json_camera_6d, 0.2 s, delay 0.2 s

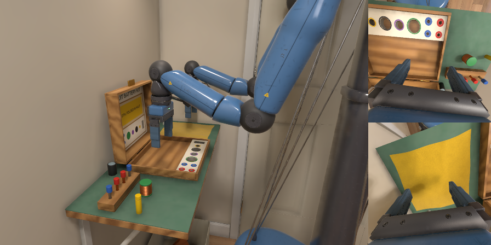R 37 -50 1215, 0 95 31, -33 30 -90, 94. L -74 54 816, -1 95 31, -33 30 -90, 94. Base. Camera 430, 1 -95 -31
{"right": {"position": [0.037, -0.050, 1.215], "rotation": [0.944, 0.108, -0.312, -0.330, 0.295, -0.897], "gripper": 0.094}, "left": {"position": [-0.074, 0.054, 0.816], "rotation": [0.944, 0.108, -0.312, -0.330, 0.295, -0.897], "gripper": 0.094}, "base": [0.000, 0.000, 0.000]}

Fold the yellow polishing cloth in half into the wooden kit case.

{"right": {"position": [0.038, -0.049, 1.220], "rotation": [0.919, 0.128, -0.374, -0.395, 0.287, -0.873], "gripper": 0.094}, "left": {"position": [-0.072, 0.054, 0.827], "rotation": [0.925, 0.124, -0.358, -0.379, 0.289, -0.879], "gripper": 0.094}, "base": [0.000, 0.000, 0.000]}
